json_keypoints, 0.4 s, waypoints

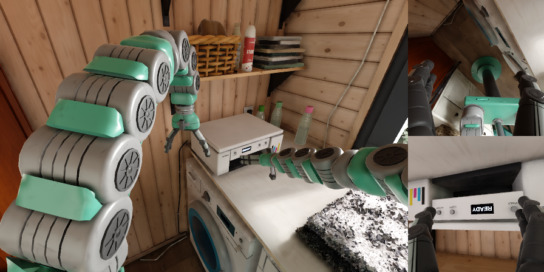R 791 -49 113, 76 42 -49, -48 88 0, 126, tips 0 -75 145, 12 74 146, -12 74 147. L 559 214 256, 0 0 -100, 0 -100 0, 126, tips 0 75 145, 12 -74 147, -12 -74 147. Camera 38 22 614, 85 21 -48, 24 -97 0
{"right": {"points": [699.4, -98.7, 172.7, 825.9, -113.0, 113.2, 756.1, 15.4, 113.5], "thumb": [0.0, -74.8, 145.3], "index": [11.5, 74.1, 146.3], "middle": [-11.5, 73.7, 146.7]}, "left": {"points": [559.2, 214.0, 376.2, 559.1, 140.8, 256.3, 559.1, 286.9, 256.1], "thumb": [0.0, 75.2, 145.4], "index": [11.5, -74.1, 146.5], "middle": [-11.5, -74.1, 146.5]}}

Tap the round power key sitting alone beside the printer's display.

{"right": {"points": [661.8, -134.2, 198.5, 787.9, -148.2, 138.4, 718.0, -20.0, 139.0], "index": [11.5, 73.6, 146.8], "middle": [-11.5, 73.6, 146.8]}, "left": {"points": [559.1, 213.8, 376.1, 559.0, 140.7, 256.2, 559.0, 286.8, 256.1]}}
